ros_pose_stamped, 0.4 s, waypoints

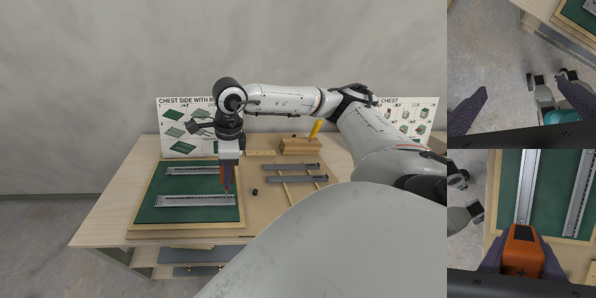R 363 -249 978, 0 0 -100, 79 -62 0, 42. L 330 240 1146, 0 0 -100, 0 -100 0, 128. Base. Head -39 41. Camera 136 -53 1356, 59 -47 -66, -63 -78 0
right_pose: {position: {x: 0.3628, y: -0.2492, z: 0.9780}, orientation: {x: -0.899, y: -0.438, z: 0.001, w: 0.001}}
right_gripper: {position: 0.0419}
left_pose: {position: {x: 0.3300, y: 0.2396, z: 1.1461}, orientation: {x: 1.000, y: 0.001, z: 0.000, w: 0.001}}
left_gripper: {position: 0.1280}
base: {forward: 0.0000, left: 0.0000, turn_left: 0.000}
head: {pan: -0.676, tilt: 0.720}

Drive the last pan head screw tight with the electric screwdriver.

right_pose: {position: {x: 0.3627, y: -0.2492, z: 0.9747}, orientation: {x: -0.899, y: -0.438, z: 0.001, w: 0.001}}
right_gripper: {position: 0.0318}
left_pose: {position: {x: 0.3299, y: 0.2396, z: 1.1459}, orientation: {x: 1.000, y: 0.001, z: 0.000, w: 0.000}}
base: {forward: -0.0003, left: 0.0000, turn_left: 0.000}
